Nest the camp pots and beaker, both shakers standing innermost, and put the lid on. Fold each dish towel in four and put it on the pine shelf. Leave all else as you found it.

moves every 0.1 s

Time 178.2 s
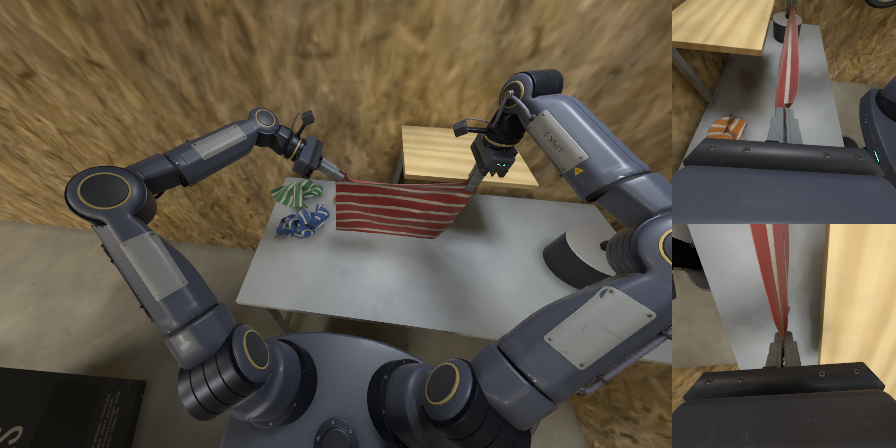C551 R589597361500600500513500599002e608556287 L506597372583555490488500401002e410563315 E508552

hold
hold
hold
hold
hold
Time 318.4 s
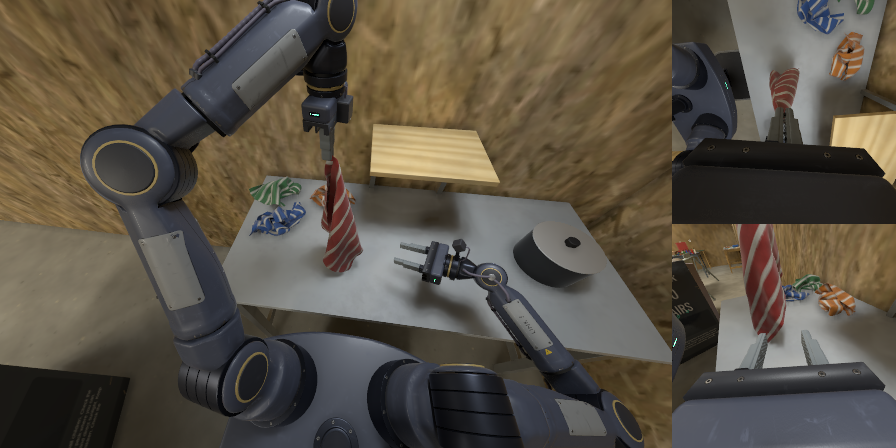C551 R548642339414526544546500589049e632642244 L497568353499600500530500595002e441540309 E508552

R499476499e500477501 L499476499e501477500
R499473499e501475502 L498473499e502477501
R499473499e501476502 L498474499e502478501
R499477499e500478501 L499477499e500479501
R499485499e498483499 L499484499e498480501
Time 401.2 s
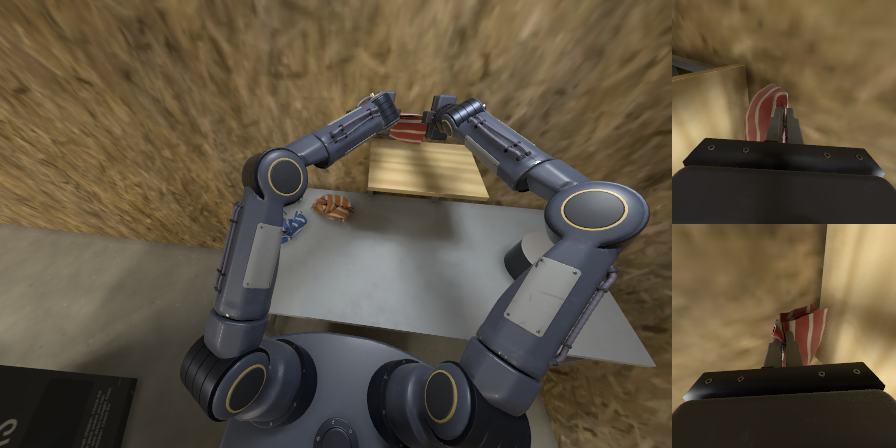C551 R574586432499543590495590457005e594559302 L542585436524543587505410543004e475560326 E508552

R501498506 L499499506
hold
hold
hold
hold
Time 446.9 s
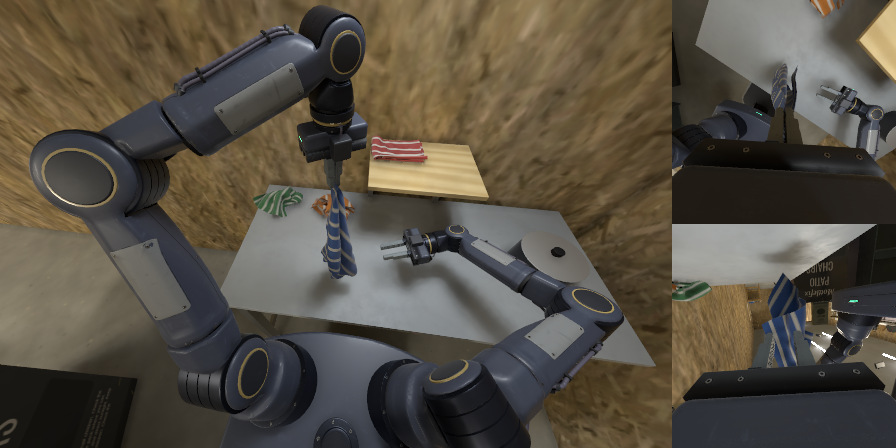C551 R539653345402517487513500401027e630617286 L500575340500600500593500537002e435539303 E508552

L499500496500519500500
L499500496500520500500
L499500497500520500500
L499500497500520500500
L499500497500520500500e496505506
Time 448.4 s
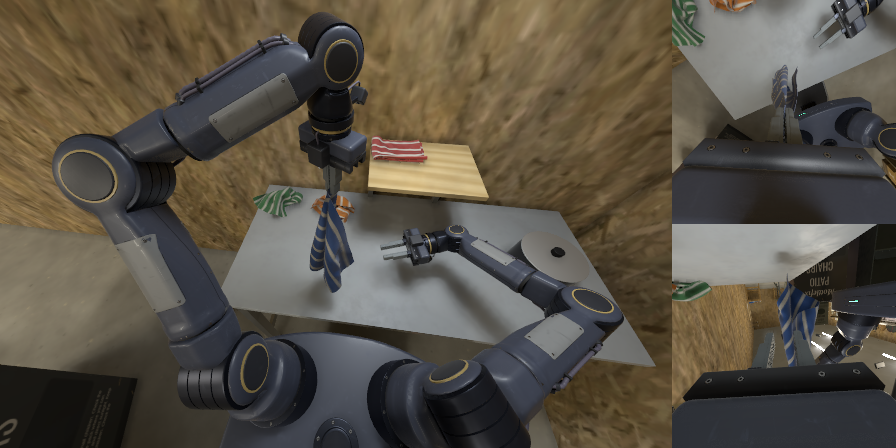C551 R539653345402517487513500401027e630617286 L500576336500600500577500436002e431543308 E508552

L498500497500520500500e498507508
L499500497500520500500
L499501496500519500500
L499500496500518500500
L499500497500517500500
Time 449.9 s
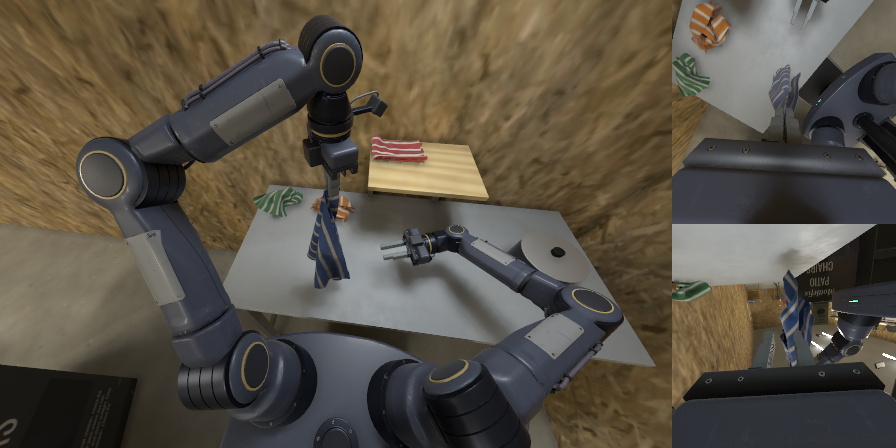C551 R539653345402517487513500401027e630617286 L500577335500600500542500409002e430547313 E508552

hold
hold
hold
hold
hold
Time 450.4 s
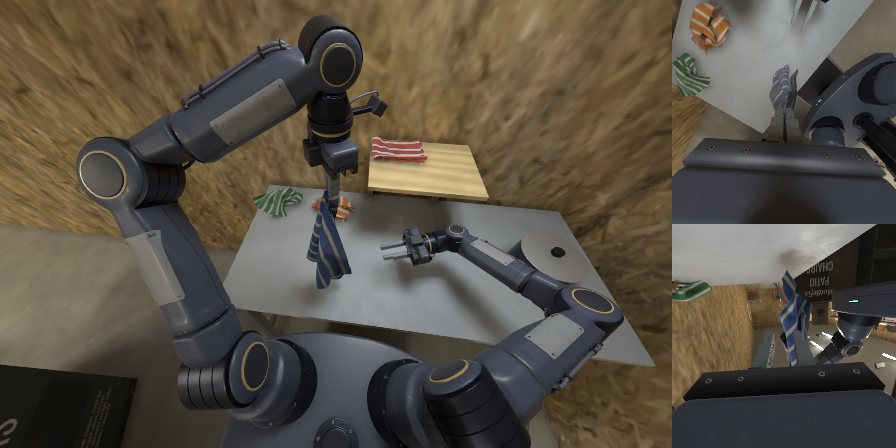C551 R539653345402517487513500401027e630617286 L500577335500600500542500409002e430547313 E508552

hold
hold
hold
hold
hold
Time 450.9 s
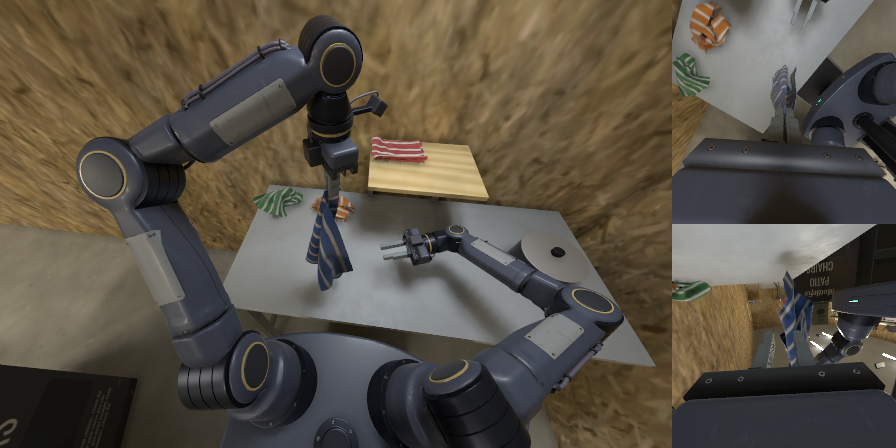C551 R539653345402517487513500401027e630617286 L500577335500600500542500409002e430547313 E508552

hold
hold
hold
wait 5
R495499497500498499500
R489498493
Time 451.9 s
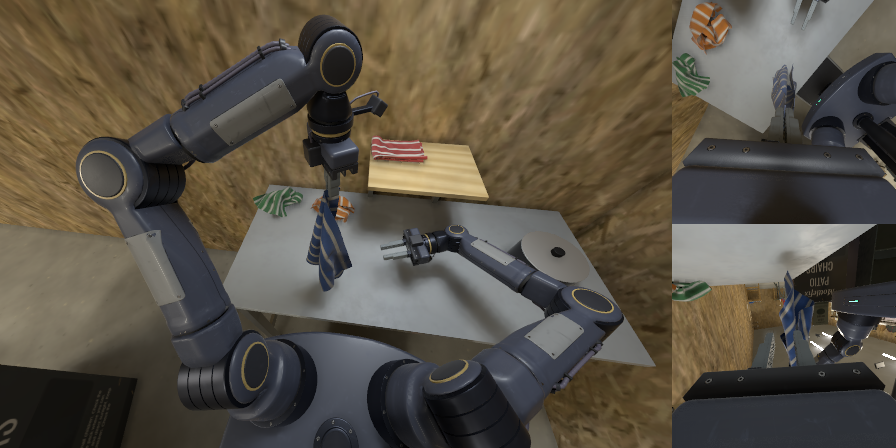C551 R538653345402518487513500401027e629616287 L500577335500600500542500409002e430547313 E508552

R479496487500496498500
R471496483500494496500
R465495480500493496500
R465495481500493496500
R474495484500495497500
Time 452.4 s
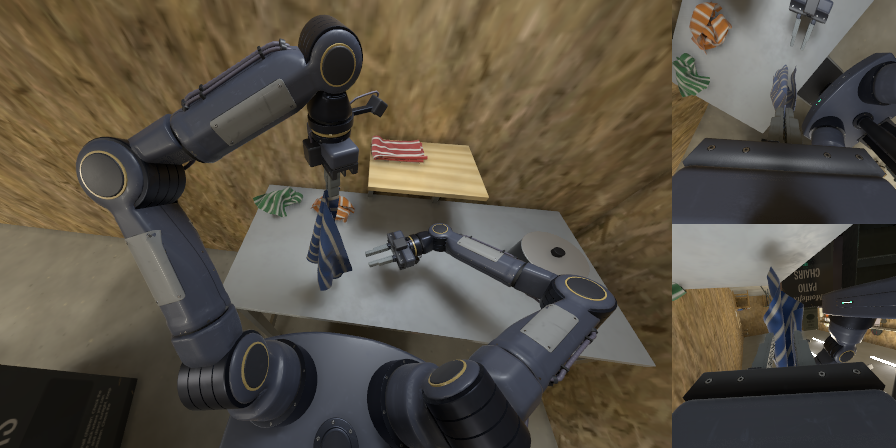C551 R526651338405522478522499402027e627612292 L500577335500600500542500409002e431547313 E508552

R484497490500497498500
R493498495
R497499498
hold
hold
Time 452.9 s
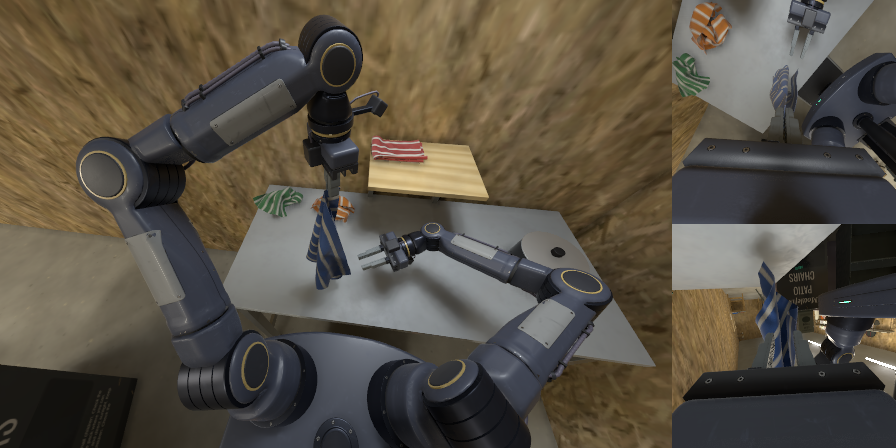C551 R520650334406524475526498403027e625611294 L500577335500600500542500409002e431547313 E508552

hold
hold
hold
hold
hold
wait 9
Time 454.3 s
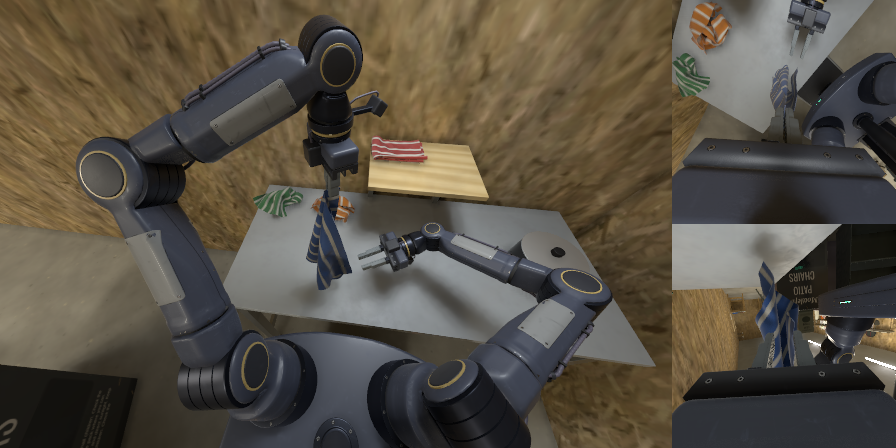C551 R520650334406524475526498403027e625611294 L500577335500600500542500409002e431547313 E508552

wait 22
R499500498500501500500
R498500496500502500500
R496500493499504501500
R495500491498506501500
R495501490498507501500
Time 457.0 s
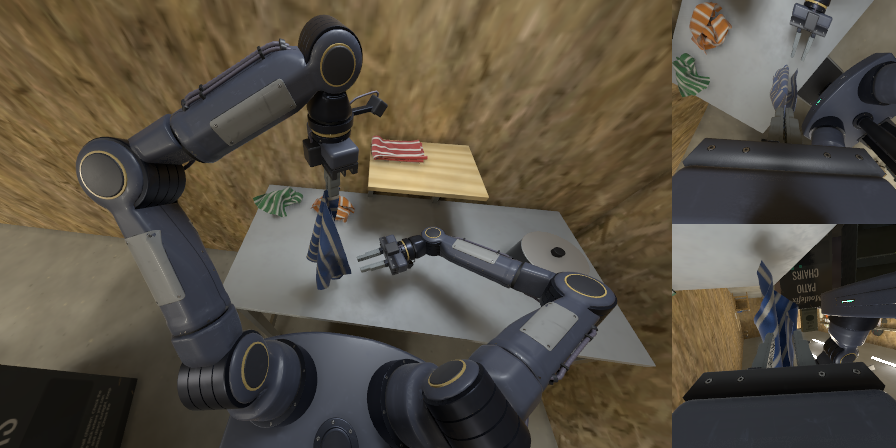C551 R519650333405523478522497402027e627612292 L500577335500600500542500409002e431547313 E508552

R495501491498507502500
R494501491498507502500
R493502491498506502500
R491502492499505501500
R489502495
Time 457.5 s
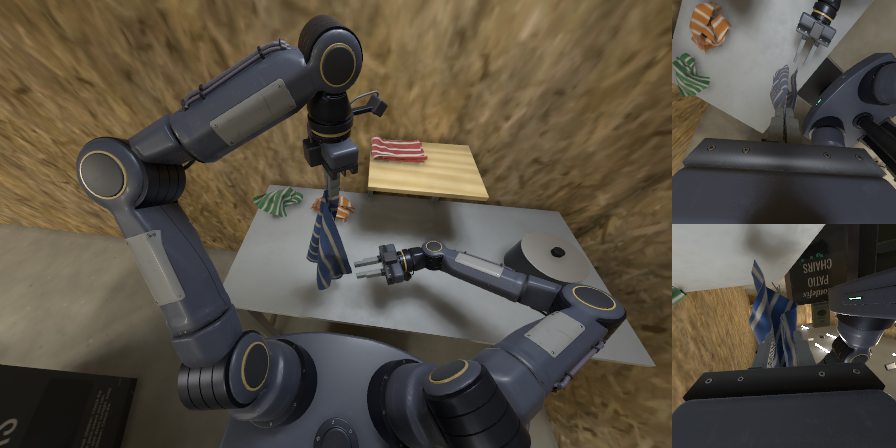C551 R516652329403520488511494401027e630615287 L500577335500600500542500409002e431547313 E508552

R487502497500502500500
R485502497
R485502497500500500500
R486502498500499500492
R490502499
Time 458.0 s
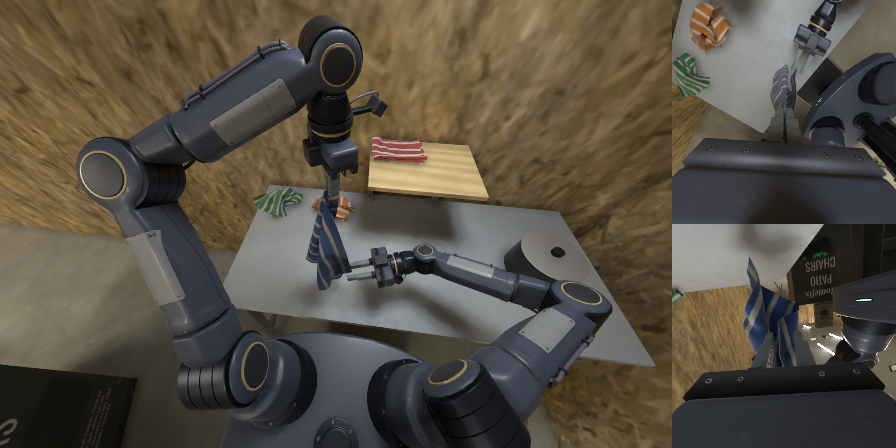C551 R509653327402519490509494401027e627617290 L500577335500600500542500409002e431547313 E508552

R494501499
hold
hold
R500499499500501500492
hold
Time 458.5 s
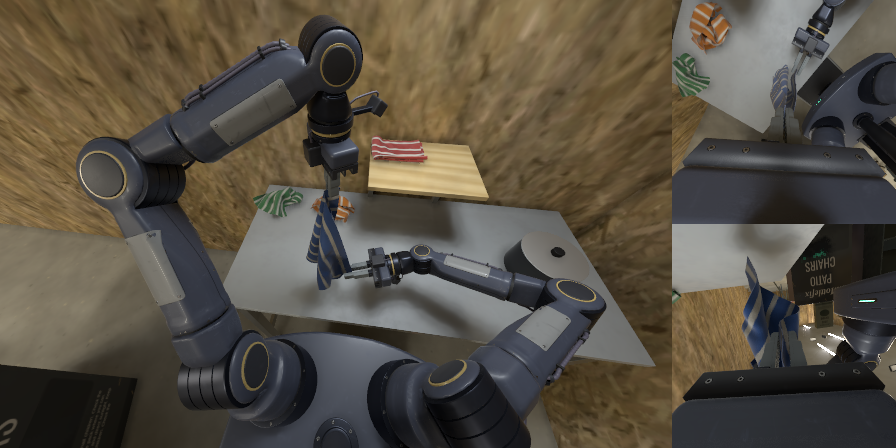C551 R508653327402519490509494401011e627618291 L500577335500600500542500409002e431547313 E508552

hold
hold
R499500499500499500495
hold
hold
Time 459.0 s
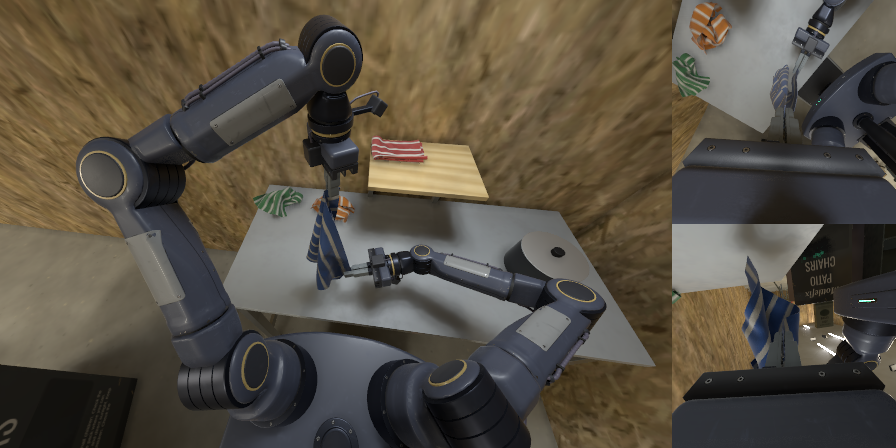C551 R508653327402519490509494401003e627618291 L500577335500600500542500409002e431547313 E508552

hold
R500499499500500500495
hold
hold
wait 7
R500499499501501499500 L499500499501498500500
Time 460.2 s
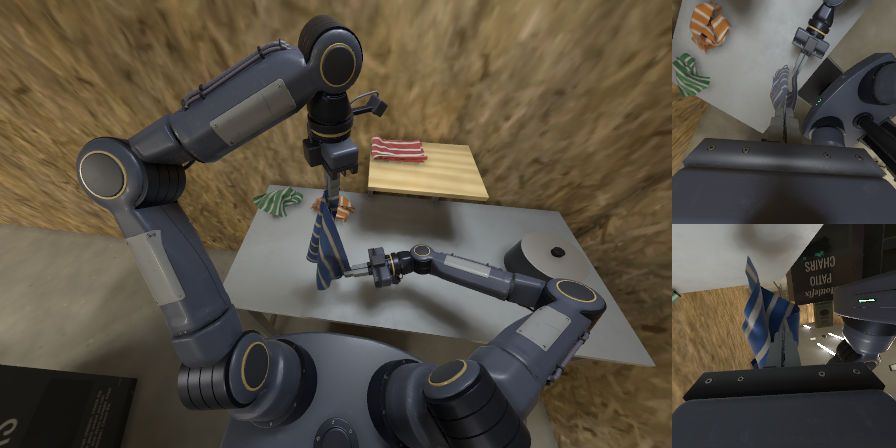C551 R508653327402519490509494401002e627618291 L500577335500600500542500409002e431547313 E508552

R502498500501501498500 L498501500501495500500
R504497501501501496500 L497502502500491500500
R506495503501501494500 L497504503500486500500
R508494504501501493500 L496505504500483500500
R510494504501502492500 L496505504500481500500
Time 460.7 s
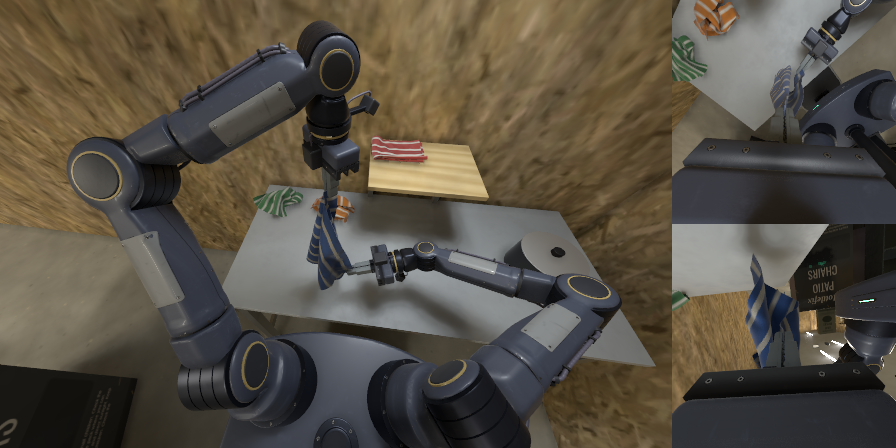C551 R510652329404527492507495400002e627610291 L499578337500600501558500419002e430546311 E508552

R510494504501502492500 L496505505500480499500
R510494504501502492500 L496505505500480499500
R510494504501501492500 L496505505500480500500
R510493504501502492500 L496505504500480500500
R510493504501502493500 L496505504500481500500
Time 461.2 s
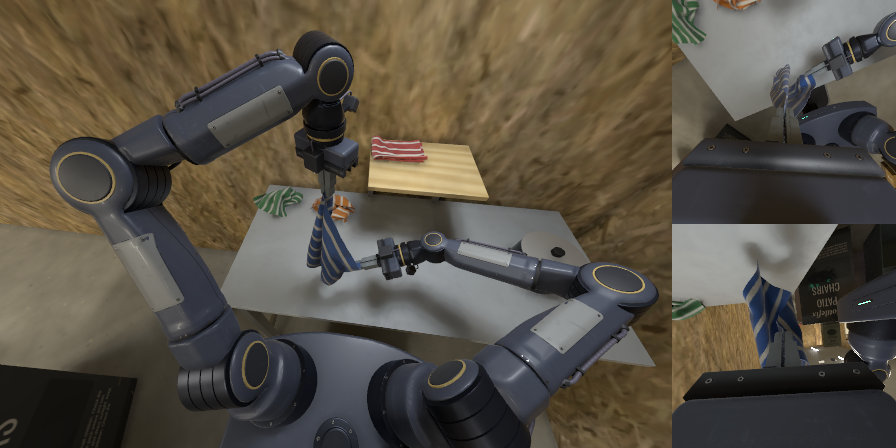C551 R516649331409540496503496400002e627595290 L497581340500600500583500444002e428545308 E508552

R510494504502502493500 L496505504500481500500
R510494504501501492500 L496505505500480500500e499500499
R510494504501502492500 L496506505501480500500e499500499
R510494504501502492500 L496506505501481500500
R511494504502502492500 L496505505500480500500
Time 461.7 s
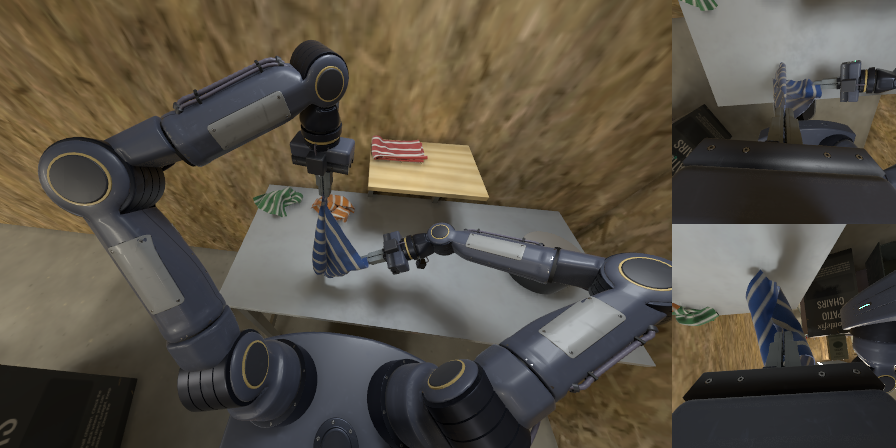C551 R521646334415552500499498400002e625582287 L495584343500600501597500475002e428544307 E508552

R511494504501501492500 L496505505500480500500
R510494504501501492500 L496505505500481500500
R510493504501502492500 L496506505500481500500
R511492505501502492500 L496506505500480499500
R512490506500502491500 L495508506500480499500
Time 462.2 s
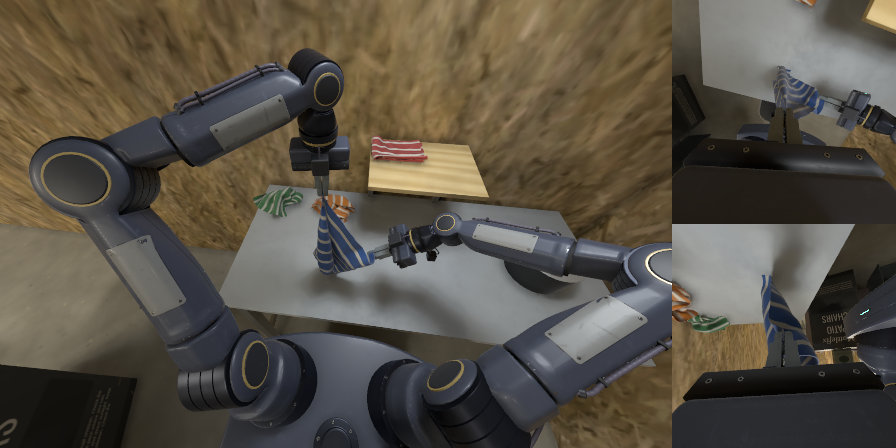C551 R527643336423564503496500400002e621570284 L494587346500600500600500509002e428543305 E508552

R513488508500501490500 L494509508499481499500
R512486509500501490500 L493510509499482499500
R513486509499501490500 L493511509499482499500
R514485509499502489500 L493511509499482499500
R514485509499502489500 L494511509499482499500
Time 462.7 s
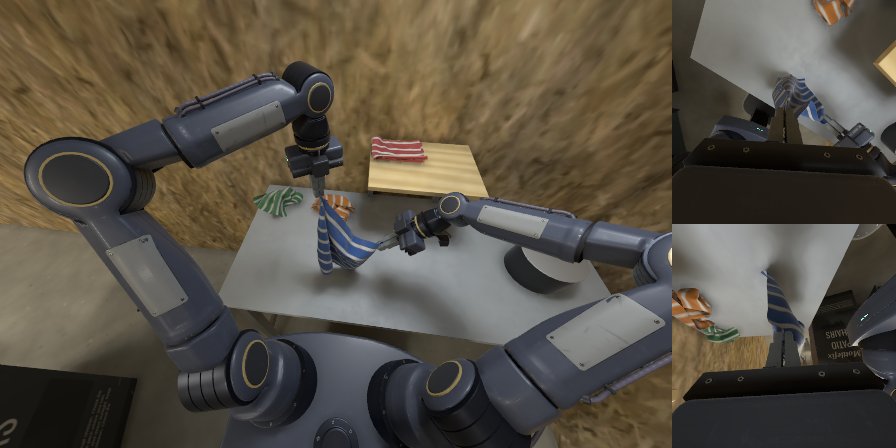C551 R534636341435576504494500400002e613558281 L491593351502600499591499541002e427543305 E508552

R513485509499501489500 L494511509499482499500
R513486510499501489500 L494512509499482499500
R513485510499501489500 L494512510499482498500
R514485509499502489500 L493512510499481498500
R514485509499501489500 L493511510499481499500
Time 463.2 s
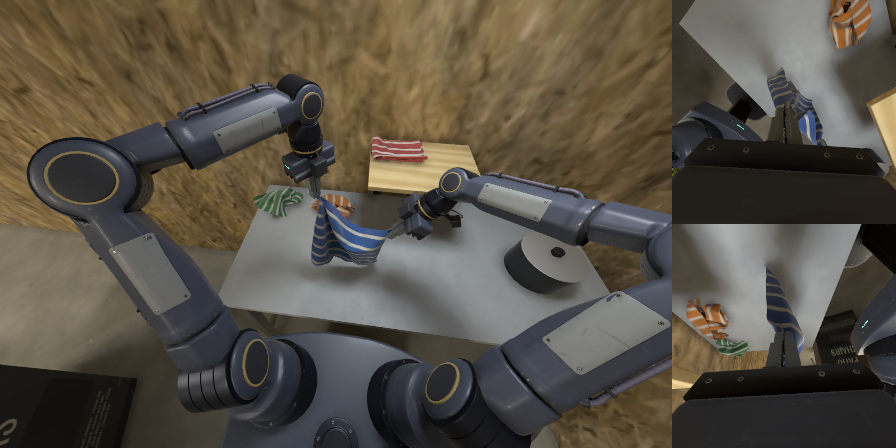C551 R541629346451587503492499400002e606550280 L488599356505600498573498568002e426544305 E508552

R514485509500501489500 L494511509500482499500e497504505
R514485509499501489500 L495511509500483499500
R514485509499502490500 L494511509499482499500
R514485509499501489500 L494511510499482499500
R514485509499501489500 L494511510499482499500
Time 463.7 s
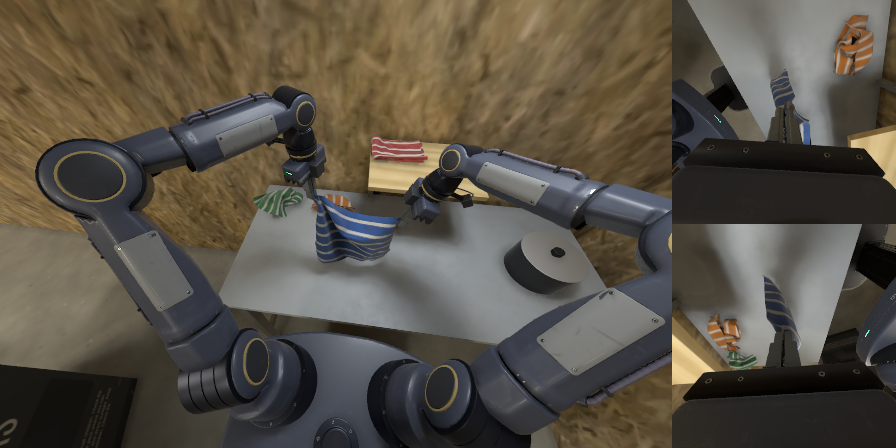C551 R548622352468595503489500401002e600546281 L485606361507600498548498588002e425545307 E508552

R514484509499501489500 L494511509499482499500
R514484509499501490500 L493511509499482498500
R513485508500501490500 L494511509499483498500
R512487507500501490500 L495510508499484499500
R509490505500501493500 L496507506500488500500
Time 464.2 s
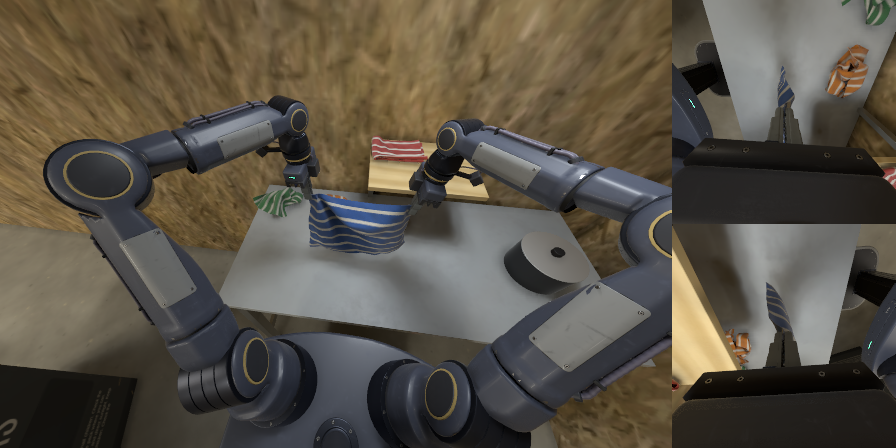C551 R555614356486599502488501401002e595544284 L482612367510599498520499598002e425546308 E508552

R506493503499501496500 L498504503500492500500
R503497501 L499501501
R501498500500500499500
R500499499
hold
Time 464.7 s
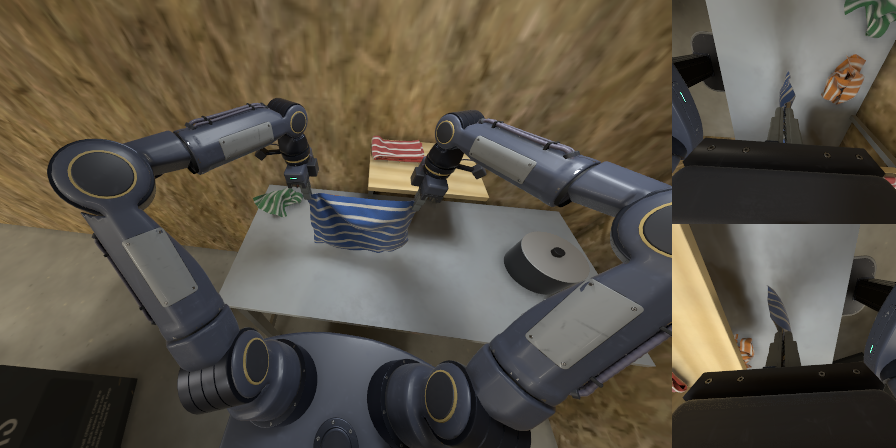C551 R557612358490600502487500401002e594544285 L481613368510599499513500599002e425547309 E508552

hold
hold
hold
L501499498
hold
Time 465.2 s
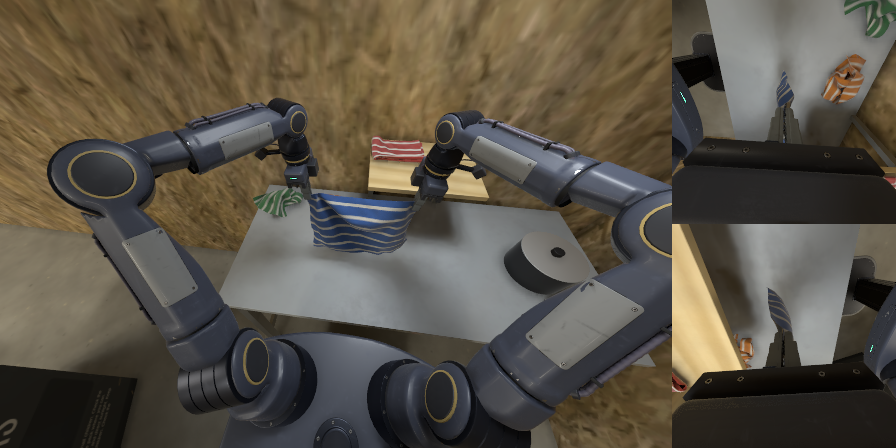C551 R557612358490599502487500401002e594544285 L481613368510599499513500599002e425547309 E508552

hold
hold
hold
R500500499 L499499499
R501500499 L498500500
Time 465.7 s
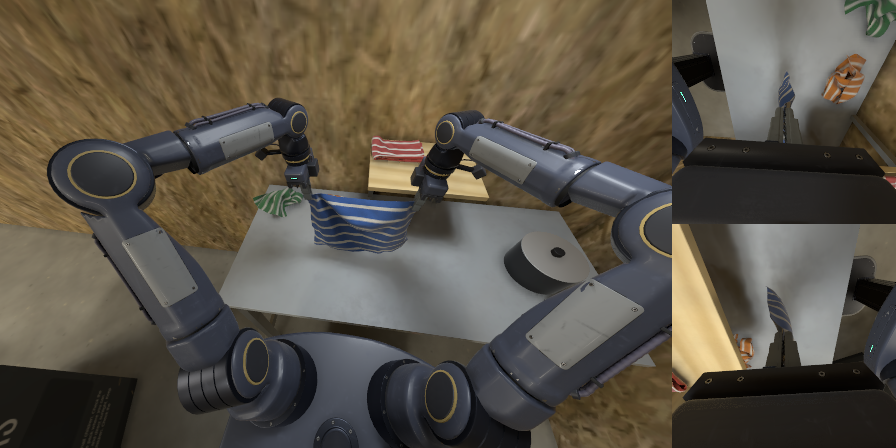C551 R557612358490599502487500401002e594544285 L481613368510599499513500599002e425547309 E508552

R502501499 L497500500
R503501499 L497501500
R504501499 L496501500
R504501499 L496501500
R504501500 L496501500
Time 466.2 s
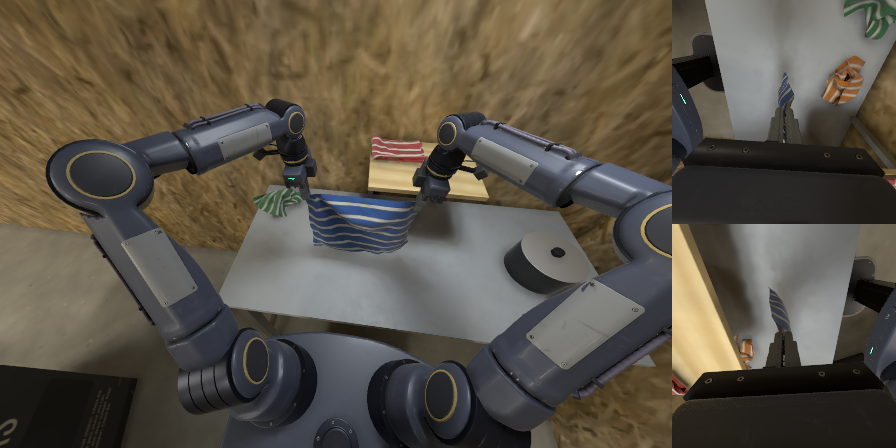C551 R558613358490599502487500401002e595545285 L480613368510599499513500599002e424547308 E508552

R503501500 L497501500
R503501500 L497501500
R504501499 L496501500
R504501499 L496501500
R504501499 L497500500
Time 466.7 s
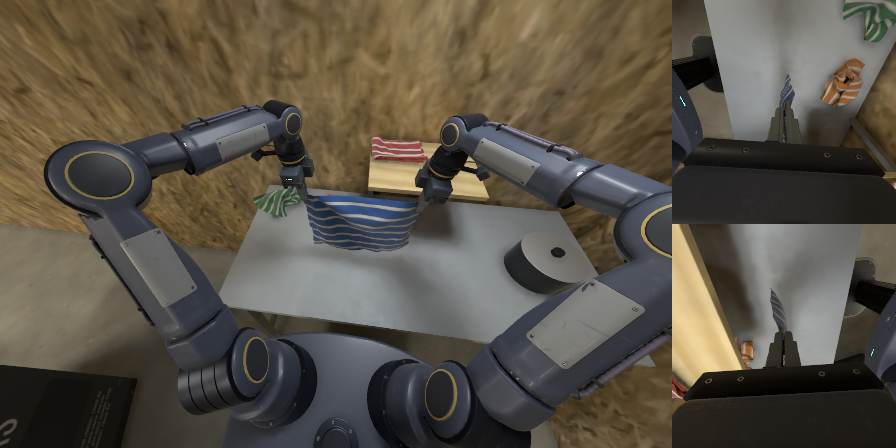C551 R560614358490599502487500401002e595545285 L478614369510599499513500599002e423547308 E508552

R503501499 L497500500
R503501499 L497501500
R503501499 L496501500500499499500
R504501499 L496501500
R503501499 L497500500
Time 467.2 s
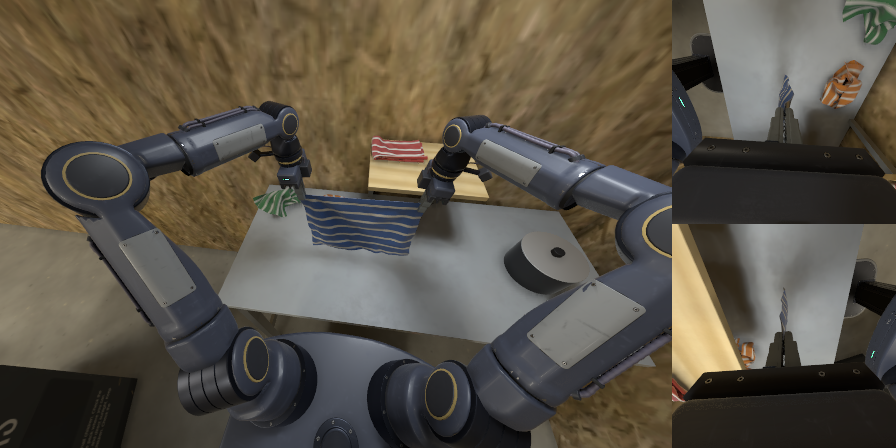C551 R562615358490599502487500401002e596545285 L476615369511599499512500599002e423547308 E508552

R503500500 L498500500
L498500499
R500499499 L500499499
hold
hold
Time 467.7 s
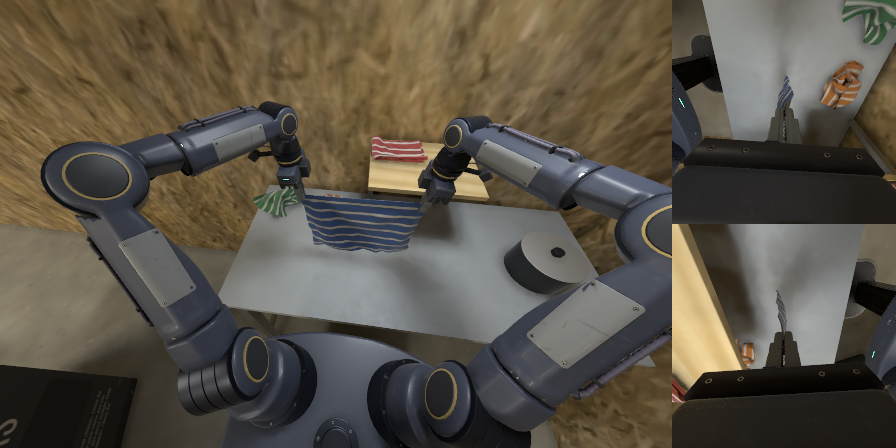C551 R562615358490599502487500401002e596545285 L476615370511599499512500599002e423547308 E508552

hold
hold
hold
hold
hold
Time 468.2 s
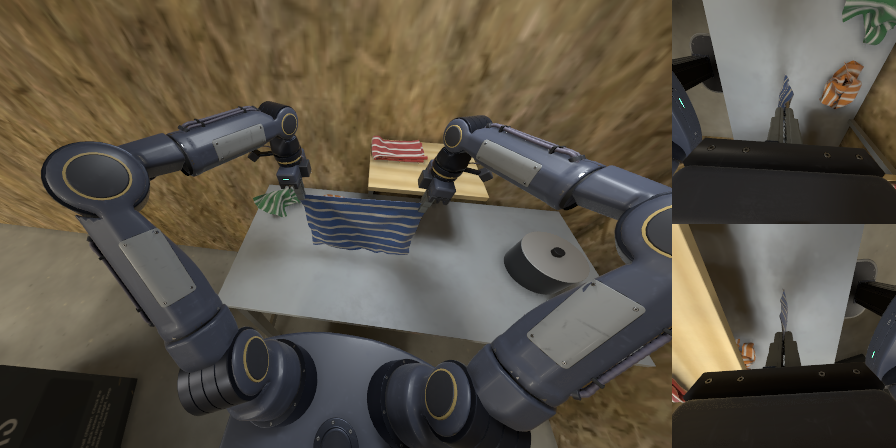C551 R562615358490599502487500401002e596545285 L476615370511599499512500599002e423547308 E508552

hold
hold
hold
hold
hold
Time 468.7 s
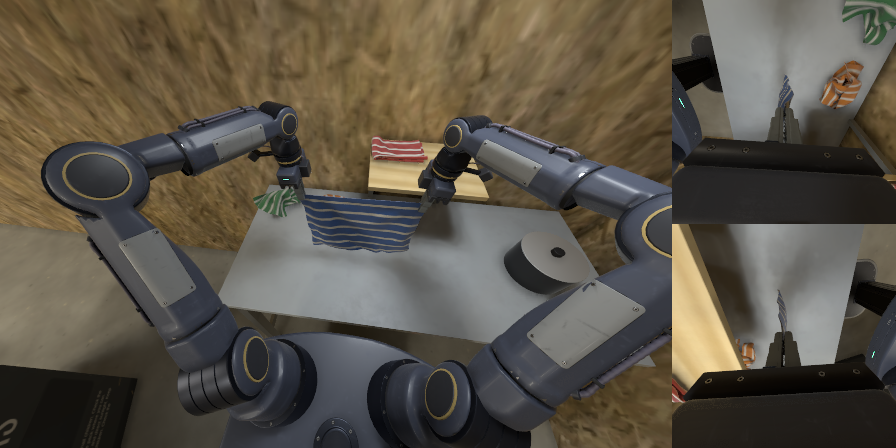C551 R562615358490599502487500401002e596545285 L476615370511599499512500599002e423547308 E508552

hold
R500501500 L500501500500500501500
R501503502 L500504502
R501507507499500499500 L500508506500500502500
R502510510499500497500 L500511509500500503500
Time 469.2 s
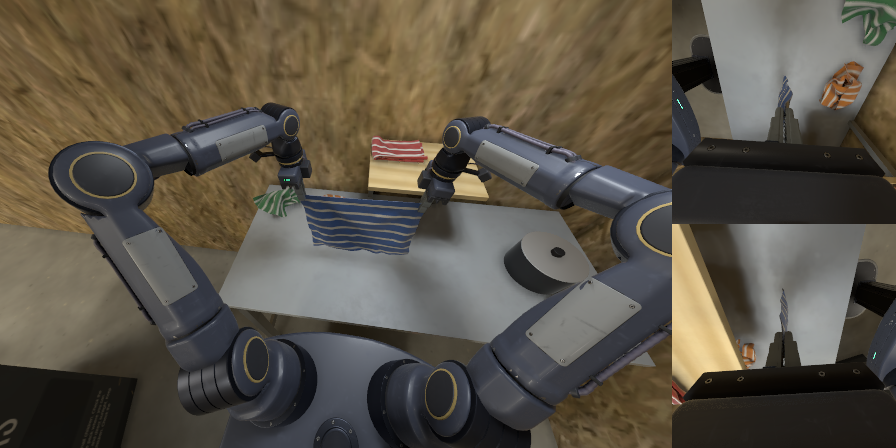C551 R563617360490600501487500401002e596546287 L476617371510600499512500599002e423548310 E508552

R501513509500500497500 L501514509501500504500
R501514505501500497500 L501515505501500503500
R500516496 L499516496501500502500
R499517488501500499500 L497516488501500501500
R498517482502500499500 L497516482502500500500
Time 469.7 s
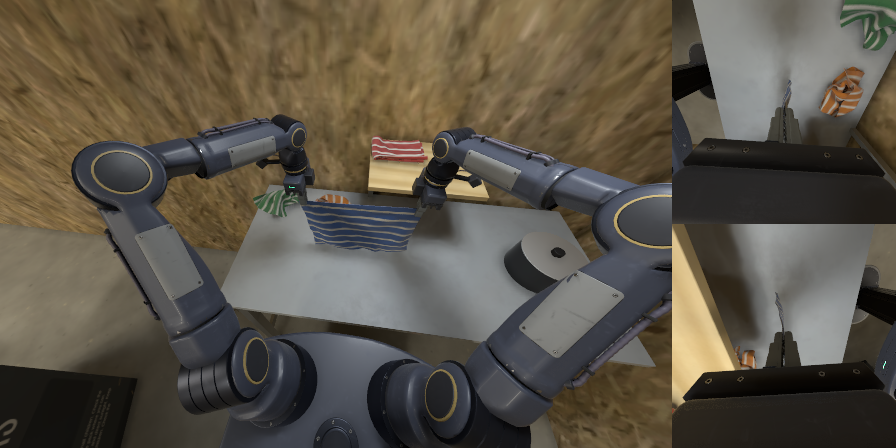C551 R563624361494600501488500401002e596548289 L476624372505600499513500599002e424550312 E508552

R498517479 L497517479502500500500
R497516478502500500500 L497517479502500500500
R497517479 L496517479502500500500
R497517479502501500500 L497517479
R497518478 L497517478502500500500
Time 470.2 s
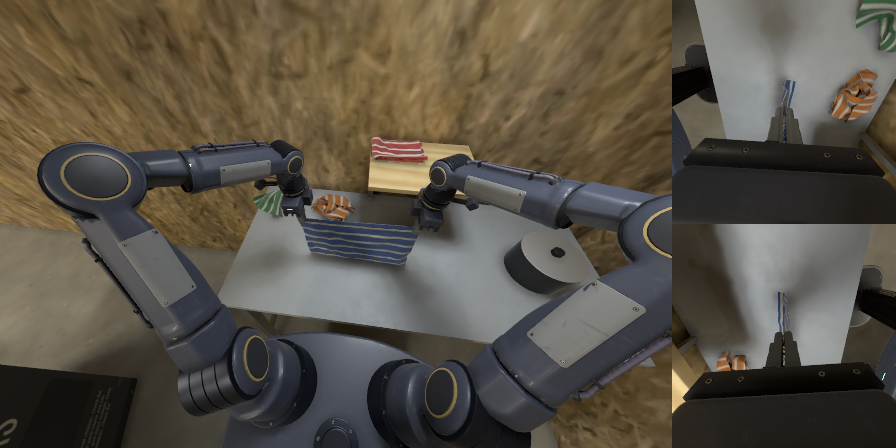C551 R561634351495600504487504401002e597545283 L475634362505600503513496599002e421547307 E508552

R497517478502500500500 L497517478
R498516479 L497517478502500499500
R498517478502500500500 L497518478502500499500
R497517479 L496517479
R497517478502500499500 L496517479501500500500
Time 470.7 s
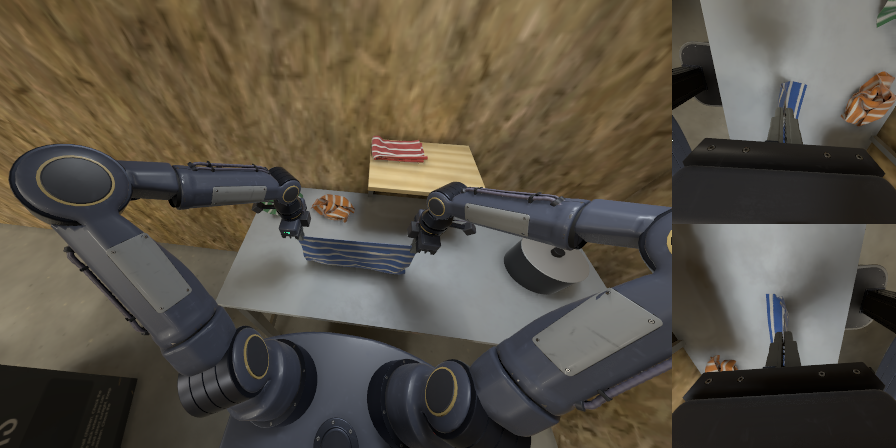C551 R560642341495600507487507401002e597543279 L474642352506600506513493599002e420544302 E508552

R497516479 L497516479501500500500
R497516478 L497516478
R497516477 L497515477e497501499
R497515477499500500500 L497515478499500500500e497502500
R497514478 L497514478
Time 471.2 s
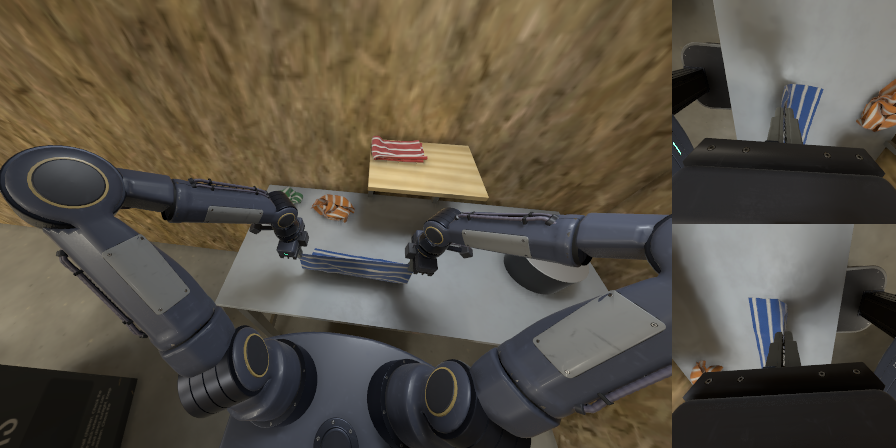C551 R559652330496600508488508401002e597542278 L472652341506600507513492599002e419544301 E508552

R497514478498500501500 L497514477498500500500
R498513478 L496514478
R498514477498500500500 L496515478498500501500
R497515477 L497515478
R497515477498500500500 L497514477499500500500
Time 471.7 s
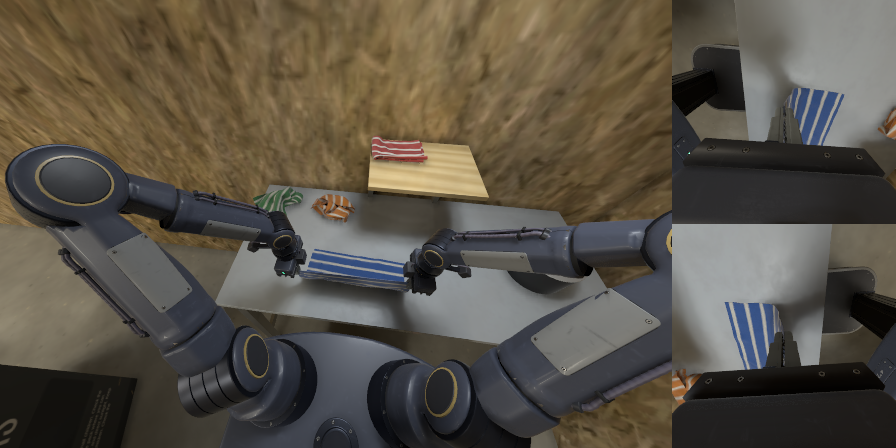C551 R557658320495600505488505401002e596542278 L471658331505600504513495599002e420544302 E508552

R497514477 L497514477499500500500
R497514477e502504507 L497514477498500500500
R497514477499500500500e501504509 L497515477
R497514477498500501500e499504510 L496514477498499500500
R497514478498500500500e496504511 L496514478
